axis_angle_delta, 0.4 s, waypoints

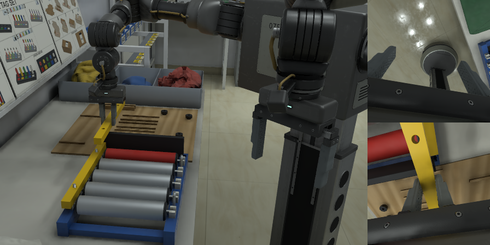R 404 -485 149, 0 0 -100, 68 -74 1, 23. L 564 287 372, 0 0 -100, 0 -100 0, 110. Base. Camera 1097 598 691, -64 -66 -39, -73 68 3

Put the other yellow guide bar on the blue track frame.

right position: 0.6 15.3 0.2; rotation: 0.86 0.29 -0.41 0.1; gripper: 0.0
left position: 0.0 0.0 0.0
base: 0.0 0.0 0.0
